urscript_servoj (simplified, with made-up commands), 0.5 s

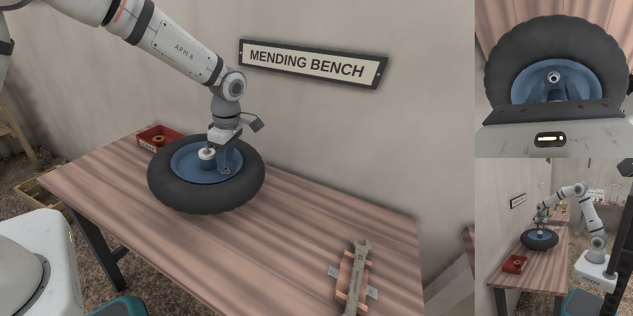R joints -1 25 101 0 55 -118, 585 6 130, 0 0 -100, -88 -47 0, 40. Torso joints 401. Base. Camera 301 -420 507, 50 65 -58, 81 -58 4
servoj([-0.0094, 0.4334, 1.7568, 0.0052, 0.9543, -2.0568])
rq_move(161)
set_torso([0.401])
set_base([0.000, 0.000, 0.0000])

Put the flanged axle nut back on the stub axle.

servoj([-0.0094, 0.4531, 1.7760, 0.0054, 0.9143, -2.0570])
rq_move(170)
set_base([0.000, 0.000, -0.0001])
